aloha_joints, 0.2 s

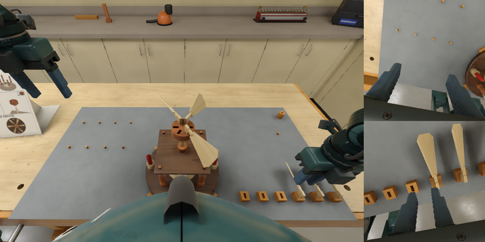R joints 86 90 -99 137 -98 82 -130, 276 -333 109, -3 0 -100, -5 -100 0, 22. L joints 104 65 -84 104 -79 107 -140, 424 328 290, 0 0 -100, -1 -100 0, 70. Torso joints 476. Base. Head 0 47. Camera 109 0 523, 68 0 -73, 0 -100 0
[1.815, 1.129, -1.468, 1.810, -1.386, 1.861, -2.437, 0.63, 1.500, 1.575, -1.727, 2.393, -1.714, 1.432, -2.269, 0.20, 0.476, 0.000, 0.000, 0.000, -0.001, 0.821]

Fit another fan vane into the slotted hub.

[1.815, 1.129, -1.468, 1.810, -1.387, 1.861, -2.437, 0.63, 1.442, 1.627, -1.766, 2.361, -1.783, 1.364, -2.371, 0.20, 0.476, 0.000, 0.000, 0.000, 0.000, 0.821]
